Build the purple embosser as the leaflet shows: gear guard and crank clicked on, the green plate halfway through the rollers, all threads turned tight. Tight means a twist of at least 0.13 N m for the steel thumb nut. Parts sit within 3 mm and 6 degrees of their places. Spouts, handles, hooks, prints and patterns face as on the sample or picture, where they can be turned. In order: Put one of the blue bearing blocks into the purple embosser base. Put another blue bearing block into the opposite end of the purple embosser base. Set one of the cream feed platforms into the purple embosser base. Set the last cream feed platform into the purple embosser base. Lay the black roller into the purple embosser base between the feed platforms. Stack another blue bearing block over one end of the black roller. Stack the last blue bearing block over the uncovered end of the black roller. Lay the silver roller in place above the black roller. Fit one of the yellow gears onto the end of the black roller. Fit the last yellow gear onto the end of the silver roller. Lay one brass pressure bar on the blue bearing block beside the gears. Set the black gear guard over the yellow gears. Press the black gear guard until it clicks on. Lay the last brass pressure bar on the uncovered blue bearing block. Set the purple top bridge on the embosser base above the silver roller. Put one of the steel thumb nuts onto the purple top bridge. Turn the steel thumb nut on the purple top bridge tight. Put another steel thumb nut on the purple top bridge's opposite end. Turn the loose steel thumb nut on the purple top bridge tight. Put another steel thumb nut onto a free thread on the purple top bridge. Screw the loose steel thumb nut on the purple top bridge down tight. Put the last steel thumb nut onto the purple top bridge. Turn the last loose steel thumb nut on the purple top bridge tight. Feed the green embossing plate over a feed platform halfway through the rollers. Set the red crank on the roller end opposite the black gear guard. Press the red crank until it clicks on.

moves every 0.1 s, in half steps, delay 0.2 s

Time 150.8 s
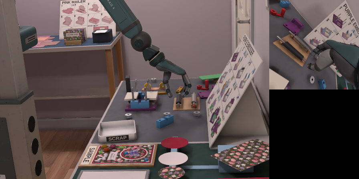C517 R527627649502600490599497486032t515523625i524570626m507571625e444506668

B524500500
B509500500
hold
hold
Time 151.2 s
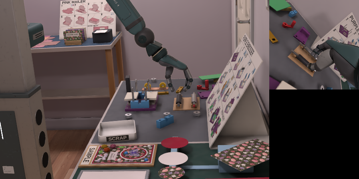C517 R529627661502599490599497486032t515523625i524570626m507571625e446506679

hold
hold
hold
hold
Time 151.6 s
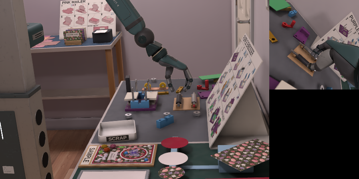C517 R529627660502600490599497486032t515523625i524570626m507571625e446506679

hold
R500504500
R500506500
R500506500
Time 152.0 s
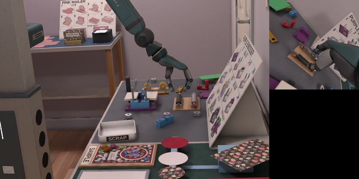C517 R529627660502600490599497486032t515523625i524570626m507571625e446506679

hold
hold
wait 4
R500508500
R499518501
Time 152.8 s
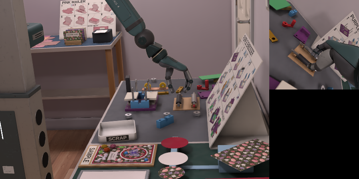C517 R529628660502600490599497486032t515523625i524570626m507571625e447507679

R500530503
R501534501
R500530500
R500520500
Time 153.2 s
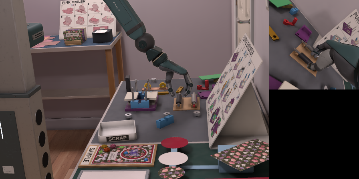C517 R529633661502600490599497486032t515523625i524570626m507571625e447510679

R500510500
hold
R500500500
hold
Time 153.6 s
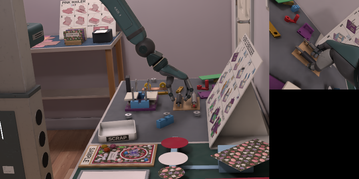C517 R529637661502600490599497486032t515523625i524570626m507571625e449514679

hold
Rt500506500i500494500m500495500
hold
Rt500506500i500494500m500495500
Rt500505500i500494500m500495500
Rt501500500i500494500m500495500
Rt500499500i500494500m500495500
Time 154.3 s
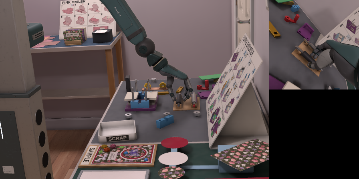C517 R529637661502600490599497486022t515528625i524565626m507566625e449514679

Ri500499500m500495500
Ri500500499m500494500
Rt500504499i500496499m500499499
Rt501513497i499491498m499496498
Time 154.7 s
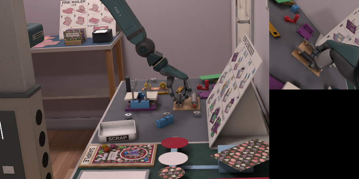C517 R530637661502600490599497486018t515527625i524561626m507561626e449514679

Rt502522493i498487496m499491495
Rt503528490i497484494m499488494
Rm499488494
Rm499488494
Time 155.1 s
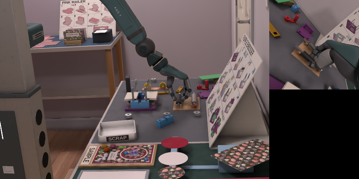C517 R530637661502600490599497486014t515530624i525560626m506560625e449514679

Ri496484494
hold
hold
R499486501
R499468501
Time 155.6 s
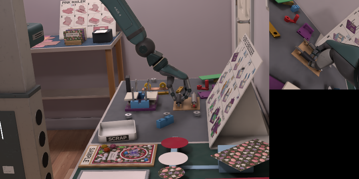C517 R529637661502600490599497486014t515531624i524560626m506559625e449514679

R500442500
R500424500t501510496i499493497m500496499
R499416501t502510496i499492497
R496420504t500493504i501500502m501503504
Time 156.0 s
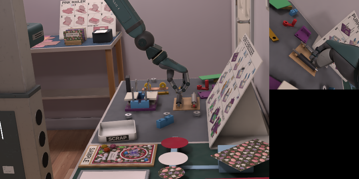C517 R529628661502600490599497486000t516545620i523552624m506551621e447509679

R496452504t500495504m501501504
R499484501t499496503i500499501
Rt500502501m500498501
Rt500502499i500498499m500498499
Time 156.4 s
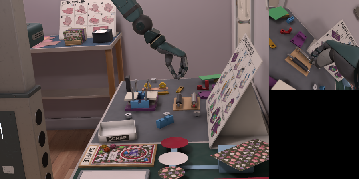C517 R528615661502600491599497487000t515540624i524552626m507553625e442497681

Rt501512496i498493498m499494497
R500504500t501513495i498493497m499494496
R501516499t501503498i500501499m500502499
R501532499t500488501i501513501m500514501
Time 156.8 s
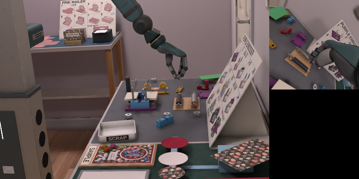C517 R529615661502600491599497487000t515542623i524550625m506550625e442497681

R503550497t500481501i501519500m500519501
R503558497t500481501i500515500m500517501
R503548497i499511500
R501530499t500495500
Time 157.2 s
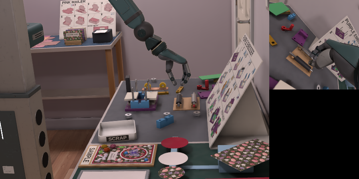C517 R529623661501600491599497486018t515531624i524563625m506564625e445502680

R500514500
Ri500501500
hold
hold
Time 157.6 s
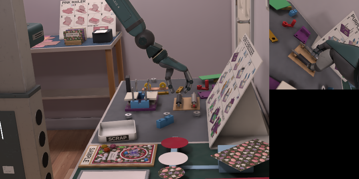C517 R530629660502600490599497486033t515523624i524571625m506571625e447508679

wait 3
R500510500
R499520501
R499528501
R500532500
R500530500
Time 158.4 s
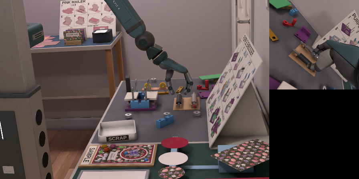C517 R530632661502600490599497486033t515523624i524571625m506571625e448511679

R500520500
R499510501
hold
R500500500
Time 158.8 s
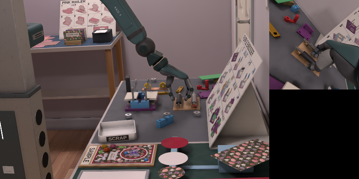C517 R529637661501600491599497486033t515523624i524571625m506571625e449514679

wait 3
Rt500505500i500495500m500495500
hold
Ri500495500m500495500
Rt500504500i500494500m500495500
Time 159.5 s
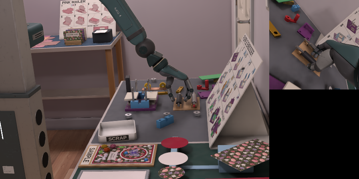C517 R529637661502600490599497486031t515523624i524570626m506570625e449515679

Rt500503500i500495500m500495500
Rt500503500i500494500m500495500
Rt500499500i500494500m500495500
Rt500504499i500497499m500498499
